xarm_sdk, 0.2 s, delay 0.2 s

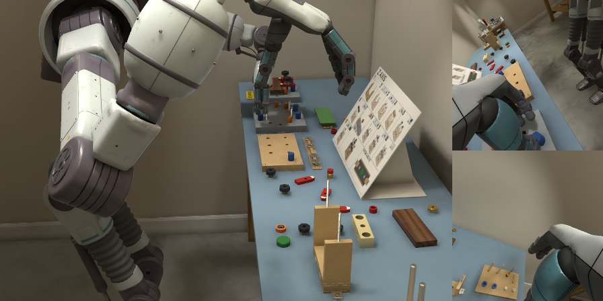R 470 -601 1353, 1 1 -100, 96 -26 1, 119, tips 21 -14 152, 30 130 154, 6 130 155. L 471 500 879, -1 0 -100, 0 100 0, 26, tips 21 -35 154, 34 -81 155, 8 -81 154. Base. Camera 331 -1613 1696, 0 91 -42, 100 -2 -3
right.set_servo_cartesian([469.6, -600.5, 1352.6, 179.5, -0.5, 74.8])
right.set_gripper_position(850)
right.move_thumb(21.3, -13.6, 151.9)
right.move_index(29.9, 129.6, 153.6)
right.move_middle(5.8, 130.3, 154.5)
left.set_servo_cartesian([470.6, 500.3, 879.2, 179.8, -0.5, -179.7])
left.set_gripper_position(185)
left.move_thumb(21.1, -34.6, 153.7)
left.move_index(33.9, -80.9, 154.8)
left.move_middle(8.5, -80.9, 154.3)
base.move(0.0, 0.0, 0.0)

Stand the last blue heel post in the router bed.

right.set_servo_cartesian([469.8, -600.9, 1352.5, 179.5, -0.5, 74.8])
right.move_thumb(21.2, -13.5, 151.9)
right.move_index(30.0, 129.5, 153.6)
right.move_middle(5.7, 130.2, 154.5)
left.set_servo_cartesian([486.2, 425.5, 896.2, 179.9, -0.5, -179.8])
left.set_gripper_position(187)
left.move_thumb(20.4, -34.1, 153.8)
left.move_index(33.9, -81.0, 154.8)
base.move(-0.1, 0.1, 0.0)
